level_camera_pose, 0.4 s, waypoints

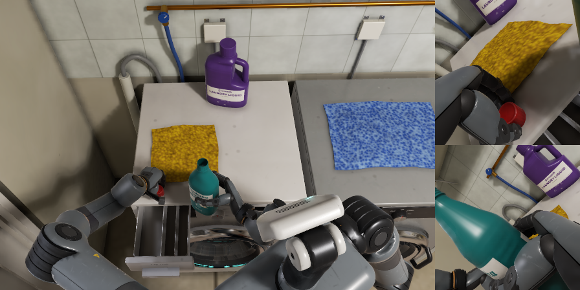R -57 1014 528, -100 0 10, 10 -1 100, 63, tips 17 9 123, 27 89 125, 6 89 124, -16 90 121. L -210 1133 585, 1 100 -1, -24 0 -97, 28, tips 17 -24 123, 26 -70 125, 6 -67 125, -14 -62 121. Camera 1156, -1 83 56, 100 1 0
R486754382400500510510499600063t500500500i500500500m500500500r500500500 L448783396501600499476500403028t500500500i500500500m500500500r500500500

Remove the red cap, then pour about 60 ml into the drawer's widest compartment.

R486753382400500510510499600049t502523499i501483500m500491499r497495500 L448783396501600499476500403035t500504500i500496500m500496500r500495500
